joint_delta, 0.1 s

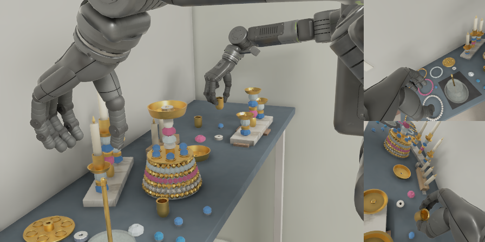R joints 62 66 -67 61 117 -65 -70, 490 -481 118, 0 0 -100, 61 79 0, 22, tips 15 27 124, 24 64 125, 7 65 125, -10 42 57, -22 41 51. L joints 48 117 -43 120 113 -49 12, 328 434 337, 0 -20 -98, -100 0 0, 47, tips 15 -16 124, 21 -78 126, 4 -78 125, -12 -78 122, -27 -80 109. Torso joints 365. Base. Camera 13 841 518, 40 -86 -32, -91 -41 -5

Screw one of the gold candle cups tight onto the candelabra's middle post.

R538512517491504391430485t501515496i499492498m500494498r499500499l500501499 L500500500500500500500501t500500500i500500500m500500500r500500500l500500500
